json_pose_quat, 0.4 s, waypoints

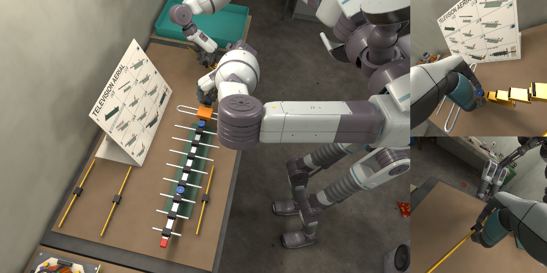R 530 -460 111, 0 0 -100, -85 53 0, 14, tips 24 34 153, 25 81 154, 9 56 78. L 553 -234 112, 0 0 -100, -96 -27 0, 13, tips 21 -32 153, 24 -76 155, 8 -54 93. Base. Camera 730 688 1119, -11 -58 -80, -99 13 5
{"right": {"position": [0.530, -0.460, 0.111], "rotation": [0.001, -0.485, 0.874, 0.001], "gripper": 0.014, "thumb": [0.024, 0.034, 0.153], "index": [0.025, 0.081, 0.154], "middle": [0.009, 0.056, 0.078]}, "left": {"position": [0.553, -0.234, 0.112], "rotation": [0.001, 0.798, -0.603, 0.003], "gripper": 0.013, "thumb": [0.021, -0.032, 0.153], "index": [0.024, -0.076, 0.155], "middle": [0.008, -0.054, 0.093]}, "base": [0.000, 0.000, 0.000]}

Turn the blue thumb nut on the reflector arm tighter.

{"right": {"gripper": 0.000, "thumb": [0.029, 0.073, 0.138], "index": [0.030, 0.042, 0.137]}, "left": {"position": [0.552, -0.234, 0.112], "gripper": 0.000, "thumb": [0.026, -0.075, 0.136], "index": [0.032, -0.037, 0.135], "middle": [0.008, -0.054, 0.087]}}
